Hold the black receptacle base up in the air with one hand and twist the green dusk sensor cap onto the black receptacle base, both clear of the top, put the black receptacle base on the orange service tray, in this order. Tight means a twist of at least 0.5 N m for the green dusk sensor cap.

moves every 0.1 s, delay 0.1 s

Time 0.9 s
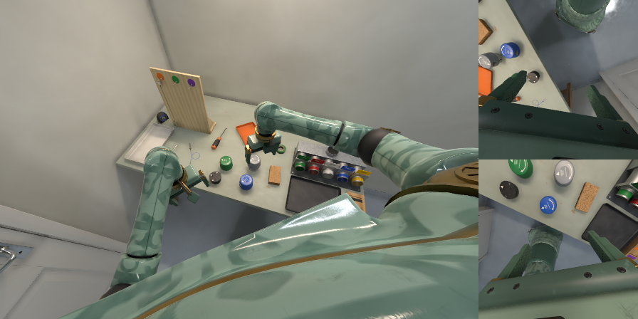C556 R517641350499600500593501537103e580580314 L460639311512599511419516443110e446608236

R458474511 L497465514504486490500e498495512
R458474511500500500496 L496465513504486490500e501495512
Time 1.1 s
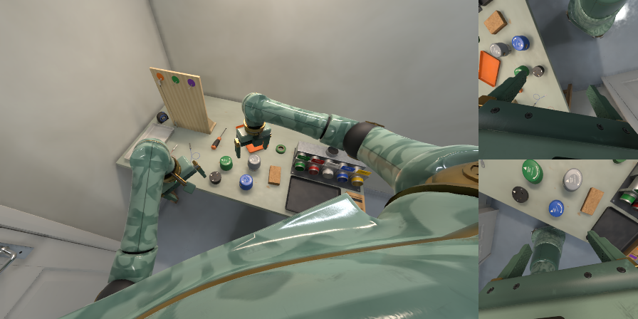C556 R507635353500600500593500538103e572579318 L459631314518597515428524435110e445607239

R458473511 L496465513503487490500e494494514
R457473511 L497465513503487489500e482493515
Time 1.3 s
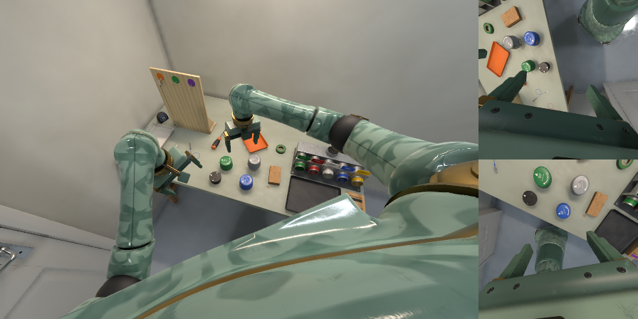C556 R498629355500600500593500537099e563576321 L458623317524595520437531429110e444606242

R457474511 L496465513502487489500e473492515
R458474511500500500497 L496465513502487489500e468490515
